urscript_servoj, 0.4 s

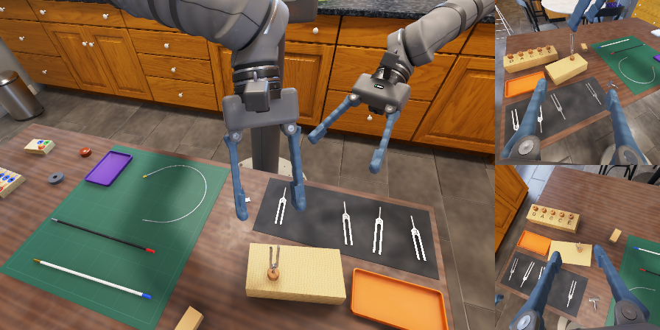R joints 95 15 -96 66 -131 75 -152, 775 -49 227, 56 6 -83, 14 -99 2, 70. L joints 84 54 -99 111 -135 28 -159, 625 111 175, 60 -59 -54, -74 -66 -10, 124. Camera 991 -71 557, -67 -2 -74, 3 100 -5
servoj([1.6585, 0.2548, -1.6799, 1.1487, -2.2802, 1.3142, -2.6506]) # right
rq_move(111) # right
servoj([1.4583, 0.9381, -1.7346, 1.9350, -2.3604, 0.4817, -2.7786]) # left
rq_move(0) # left

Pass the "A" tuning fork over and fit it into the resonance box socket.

halt
